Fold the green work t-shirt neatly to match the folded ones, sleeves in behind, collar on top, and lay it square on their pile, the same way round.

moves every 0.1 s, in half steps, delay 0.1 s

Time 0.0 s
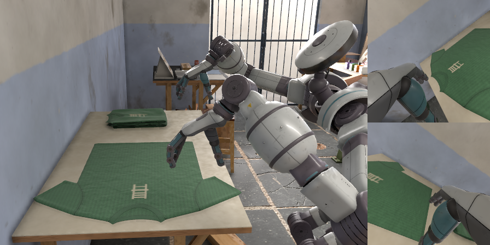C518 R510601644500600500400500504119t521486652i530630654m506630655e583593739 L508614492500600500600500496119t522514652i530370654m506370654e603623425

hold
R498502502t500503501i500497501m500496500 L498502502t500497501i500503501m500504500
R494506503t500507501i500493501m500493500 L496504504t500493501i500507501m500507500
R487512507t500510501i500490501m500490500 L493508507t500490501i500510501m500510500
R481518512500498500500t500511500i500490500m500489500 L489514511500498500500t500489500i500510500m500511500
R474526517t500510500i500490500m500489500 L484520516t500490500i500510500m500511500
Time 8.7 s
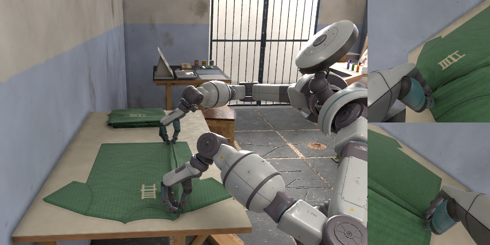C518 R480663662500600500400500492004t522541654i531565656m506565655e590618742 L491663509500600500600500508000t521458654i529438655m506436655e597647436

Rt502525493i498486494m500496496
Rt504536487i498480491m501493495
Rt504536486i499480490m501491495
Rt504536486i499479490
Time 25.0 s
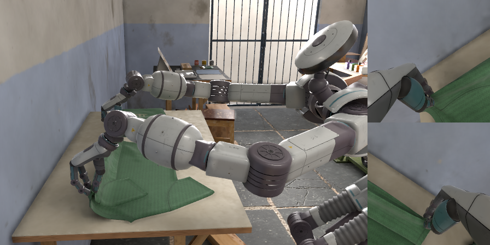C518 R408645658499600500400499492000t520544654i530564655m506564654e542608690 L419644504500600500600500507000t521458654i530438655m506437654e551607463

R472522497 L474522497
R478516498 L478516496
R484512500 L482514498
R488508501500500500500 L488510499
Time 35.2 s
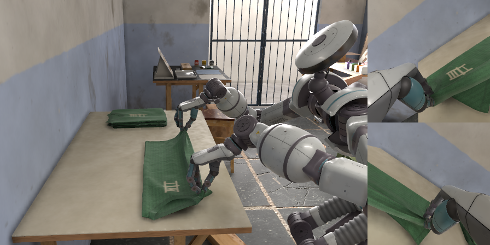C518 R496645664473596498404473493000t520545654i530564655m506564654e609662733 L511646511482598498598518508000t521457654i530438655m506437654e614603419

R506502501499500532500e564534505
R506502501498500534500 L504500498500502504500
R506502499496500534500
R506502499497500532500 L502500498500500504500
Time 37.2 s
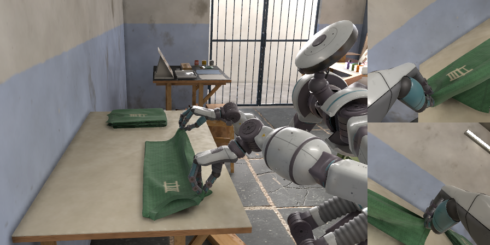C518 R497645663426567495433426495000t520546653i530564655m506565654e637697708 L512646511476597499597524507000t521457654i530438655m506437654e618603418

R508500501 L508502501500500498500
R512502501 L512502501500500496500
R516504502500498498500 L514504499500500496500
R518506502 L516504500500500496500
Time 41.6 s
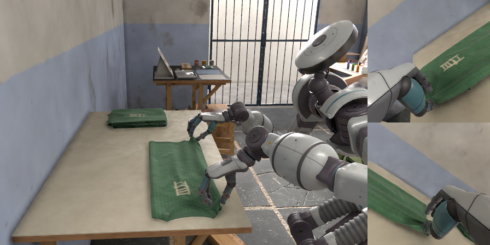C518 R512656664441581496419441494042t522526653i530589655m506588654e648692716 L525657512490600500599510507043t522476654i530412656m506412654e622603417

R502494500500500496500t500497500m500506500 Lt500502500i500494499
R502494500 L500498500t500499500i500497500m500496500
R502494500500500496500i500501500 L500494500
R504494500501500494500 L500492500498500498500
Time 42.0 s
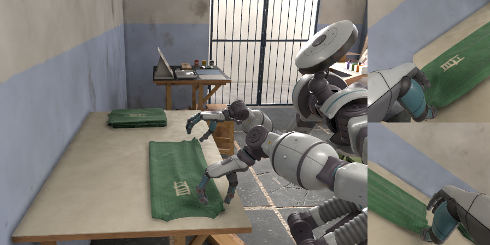C518 R513655664443582496418443494056t522520653i530596654m506596654e647691717 L525657512490600500599510507056t522481653i530404655m506405655e622603417

R504492500501500494500 L502492500
R504492500501500492500 L502492500500502498500
R506488501501500492500 L502490500
R506482501501500490500 L500484500500500498500
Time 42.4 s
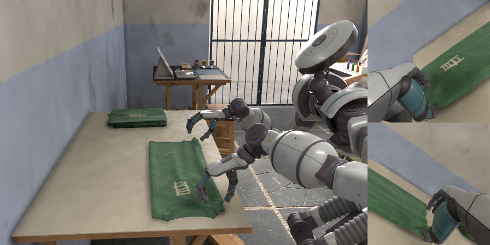C518 R514654664447585496416447493056t522520653i530596654m506596654e642688720 L526655512491600499599509507055t522480653i530404655m506404654e622603417

R506480501499500490500e466484515 L502480502500500496500
R504476502501500488500e458478516 L500476500500500496500
R502470502501500486500 L502474500
R500460500501500486500 L500466500500500498500
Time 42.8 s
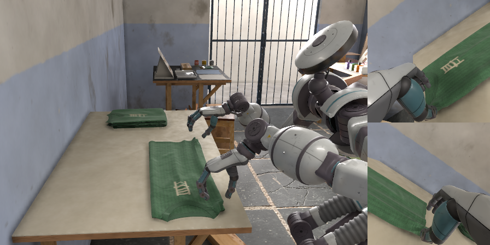C518 R515649665454589497412453493056t522520653i530596654m506596654e634683724 L526651512493600499600507507055t522480653i530404655m506404654e621602417

R498454498502500484500 L500462500500500496500
R494446499502500482500e413448521 L496456500501500494500
R488438501502500482500e404444516 L494452499501500494500
R482432500500500482500e396438509 L490448499
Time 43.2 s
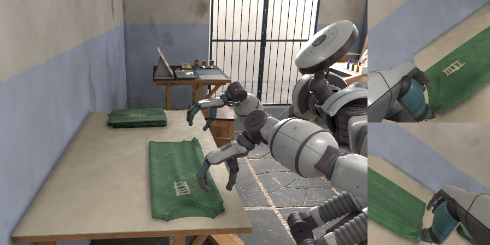C518 R515640665464593498407464493056t522520653i530596654m506596654e617673729 L526642512496600499600504507055t522480653i530404655m506404654e619601418

R478428498500500480500 L488446499500500496500e477486506
R476428497502500482500e411408521 L484448498501500494500
R472434497502500484500e434392535 L482452498
R474446499501500488500e456398536 L484460500500500498500
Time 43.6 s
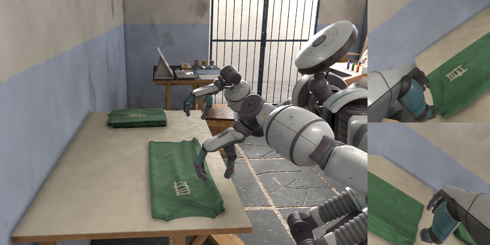C518 R511625664477597499403477493056t522520653i530596654m506596654e599655733 L523631512500600500600500507055t522480653i530404655m506404654e614598419

R478460500499500490500e469424525 L486470501
R486478501e485458512 L490482499
L496494500
R500500500
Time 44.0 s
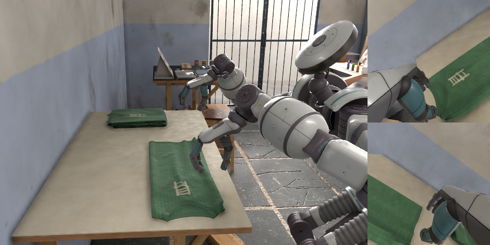C518 R507618664483599499402483493056t522520653i530596654m506596654e594644736 L521626512500600500600500507055t522480653i530404655m506404654e611598420

hold
hold
R500502498500498500500
R499504494
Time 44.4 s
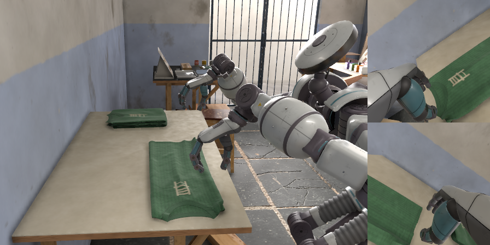C518 R507618664482598498402482493056t522520653i530596654m506596654e595644736 L521626512500600500600500507055t522480653i530404655m506404654e611598420

R497506490496496498500e500496500
R496508483494494497500e502494502
R494508477492492497500e502494502
R493512471488490495500e500496502
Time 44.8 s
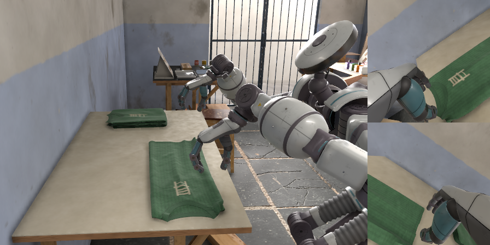C518 R507619662484599496402483490056t522520653i530596654m506596654e595644736 L521626512500600500600500507055t522480653i530404655m506404654e611598420

R494514465487488493500e498494502
R494516461485486492500e502494504
R494514457481484492500e504494504
R495516453477484492500e504494504
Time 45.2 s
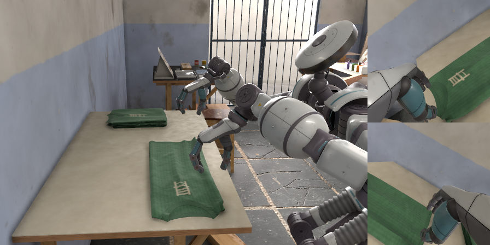C518 R506622654489598486402487484056t522520653i530596654m506596654e594643737 L521626512500600500600500507055t522480653i530404655m506404654e611598420

R496516447475484489500e503494506
R496516445471484487500e503492506
R496512443467486486500e505492507
R496510443463488484500e505492507
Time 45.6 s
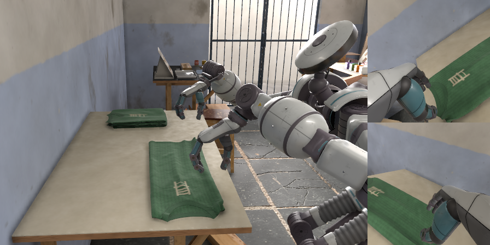C518 R505625641501594466404491473056t522520653i530596654m506596654e594641738 L521626512500600500600500507055t522480653i530404655m506404654e611598420

R494504445459488484500e505490507
R491500449456492481500e507490509
R489494455454496479500e507490509
R482490458450500477500e507490509
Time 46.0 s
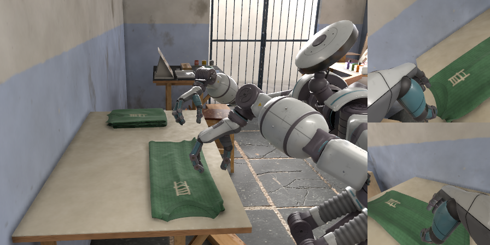C518 R504625629515580442405495468056t522520653i530596654m506596654e595638739 L521626512500600500600500507055t522480653i530404655m506404654e611598420

R474482465446504476500e505488507
R461472472441510472500e502490504
R444458474435518465500e494492499
R429442472428524458500e481498490
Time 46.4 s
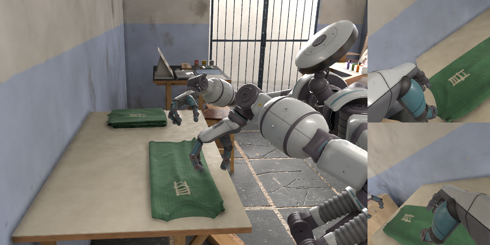C518 R500620622524554419404500471056t522520653i530596654m506596654e595636740 L521626512500600500600500507055t522480653i530404655m506404654e611597420

R412424473421528449500e468500481
R398412477416528439500e457502471
R387408484413526432500e447502464
R378418493411526428500e444502460
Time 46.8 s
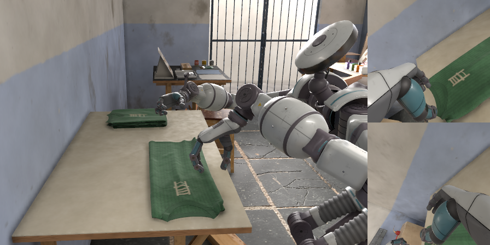C518 R479600616515488402405526482056t522520653i530596654m506596654e586636734 L521626512500600500600500507055t522480653i530404655m506404654e611597420

R373434505411524426500e444498458
R370448514411522426500e444494456
R371466521411520426500e444490456
R375482521411518426500
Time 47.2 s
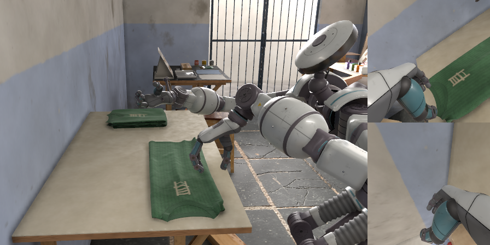C518 R455586618485437423421554471056t522520653i530596654m506596654e577636727 L521626512500600500600500507055t522480653i530404655m506404654e611597420

R383494518413516428500
R394504511415514433500
R405514506414512435500e445478446
R414526499416512437500e447474446
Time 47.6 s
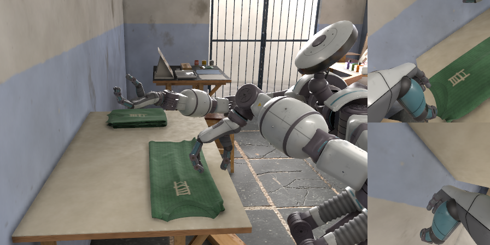C518 R426584625439423479448558437056t522520653i530596654m506596654e563634714 L521626512500600500600500507055t522480653i530404655m506404654e611598420

R422532496416514439500e449470446
R429546490414514439500e450470444
R434552493412518438500e452466443
R442558496410524436500e454462441
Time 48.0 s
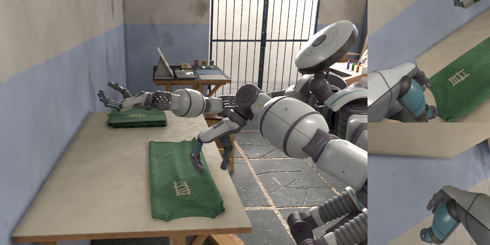C518 R409594626413457524461530413056t522520653i530596654m506596654e552629702 L521626512500600500600500507055t522480653i530404655m506404654e611598420

R454558497412528438500e456464439
R468560497418528439500e462468444
R483558494426528442500e467470448
R495552489433528445500e473468453
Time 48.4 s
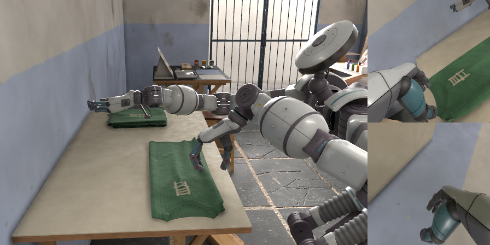C518 R400609627415519549449494414056t522520653i530596654m506596654e545622691 L521626512500600500600500507055t522480653i530404655m506404654e611598420

R506550485441526448500e476472457
R512544485447522448500e480474464
R517542490455518451500e481478468
R518534500463516454500e488476477
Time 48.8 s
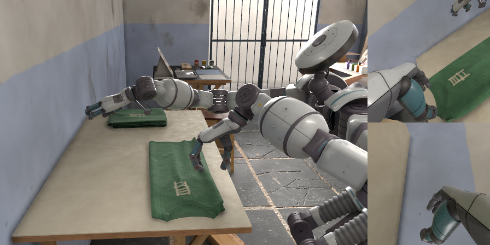C518 R403621624440567544431484430056t522520653i530596654m506596654e540617683 L521626512500600500600500507055t522480653i530404655m506404654e611598420

R519528510470512457500e492476483
R516522520476506461500e495480489
R515518526480502466500e495482493
R515514530483498470500e494480497
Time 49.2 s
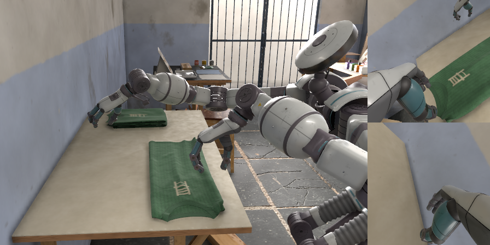C518 R407628625463587533423491437056t522520653i530596654m506596654e539614681 L521626512500600500600500507055t522480653i530404655m506404654e611598420

R515510530483496472500e498482500
R515504528485496474500e498482498
R516502522484496478500e498484500
R514498518484496480500e498482500
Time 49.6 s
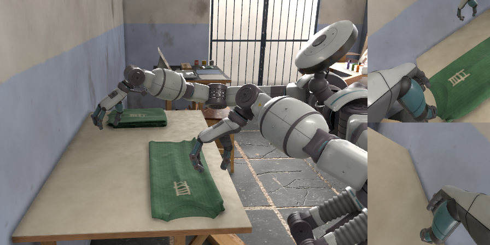C518 R411630630481596521423499436056t522520653i530596654m506596654e538610680 L521626512500600500600500507055t522480653i530404655m506404654e611598420

R514496518486494482500e500486500
R515496514486494484500e498488500
R513494509487494489500
R511494509489496491500
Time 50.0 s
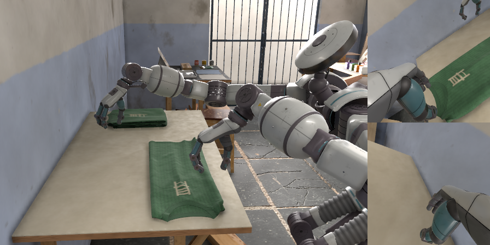C518 R415630633492599510426501433056t522520653i530596654m506596654e538608681 L521626512500600500600500507055t522480653i530404655m506404654e611598420

R507492507491496491500
R508494505493496493500
R506496503494498495500
R504498504496498496500e504492502
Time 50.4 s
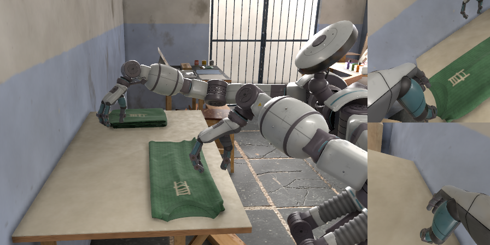C518 R418628634498600502429500430056t522520653i530596654m506596654e538607681 L521626512500600500600500507055t522480653i530404655m506404654e611598420

hold
R500498500498500500500
hold
hold
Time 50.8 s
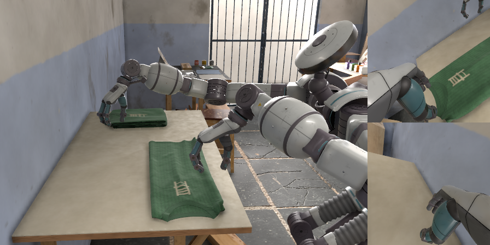C518 R418628634500600500429500430056t522520653i530596654m506596654e538606681 L521626512500600500600500507055t522480653i530404655m506404654e611598420

hold
L496500504500498500500
L491500509
R500500500 L486500517500498500500
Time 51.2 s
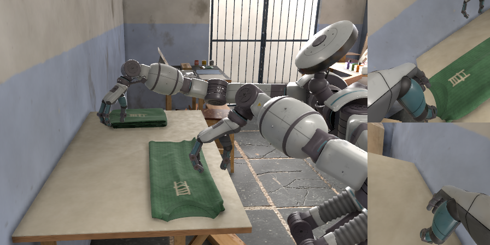C518 R418628634500600500429500430056t522520653i530596654m506596654e538606681 L520626513500600500600500508055t522480653i530404655m506404654e610598420

L479500524500496500500
L472502533500494500500
L466502541500492500500
L456502552500490500500
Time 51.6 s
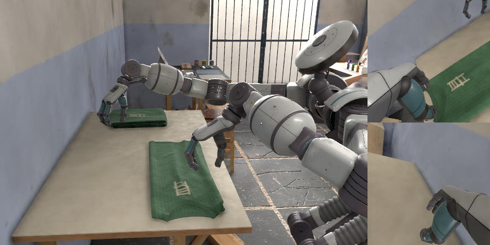C518 R418628634500600500429500430056t522520653i530596654m506596654e538606681 L516626518500600500599500511055t522480653i529404655m506404654e603598423

L450502557500490500500
L445504563498490500500
L443502566498488500500e403496560
L442502570500488500500
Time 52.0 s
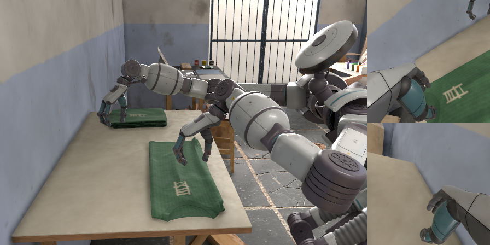C518 R418628634500600500429500430056t522520653i530596654m506596654e538606681 L504627532501600500598499520055t522480653i529404655m506404654e579599435

L442502570500488502500
L442504568500488502500
R500500500 L440502568500488502500
L440502568500488502500e428494573
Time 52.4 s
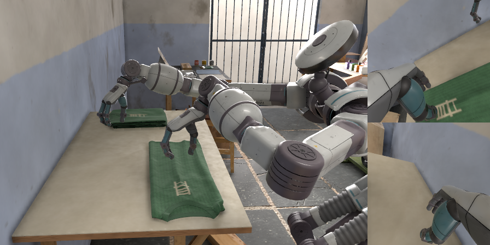C518 R418628634500600500429500430056t522520653i530596654m506596654e538606681 L492627546501600500596499528055t522480653i529404655m506404654e562600450

L442502568500488502500
L442500568500488502500
L442502568500488502500
L442502568500488502500e445492579
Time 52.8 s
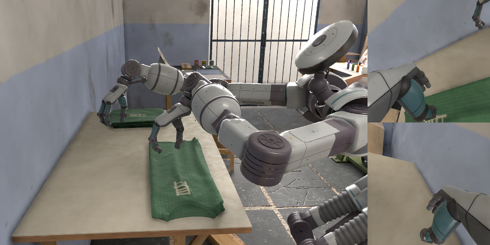C518 R418628634500600500429500430056t522520653i530596654m506596654e538606681 L480627561501600500593499537055t522480653i529404655m506404654e548599466

L442502568500488502500
L440500568500488502500
L442502568500488502500
L440502568500488502500
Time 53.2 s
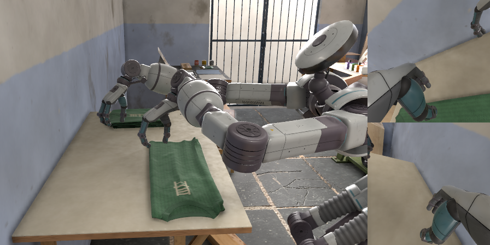C518 R418628634500600500429500430056t522520653i530596654m506596654e538606681 L469628573501600500590499544055t522480653i529404655m506404654e541598479

L443502566500488502500e465490585
L445502565500488502500e469486585
L449502559500488502500
L454502551500490502500
